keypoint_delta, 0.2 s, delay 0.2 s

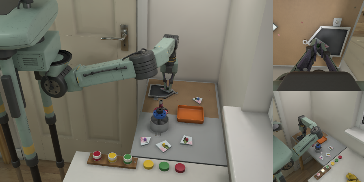R 157 842 1362, -1 100 0, -99 -1 10, 10. Base. Camera 883, 0 54 84, 100 0 0

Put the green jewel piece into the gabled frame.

R499508500497499500506500498 B500500500
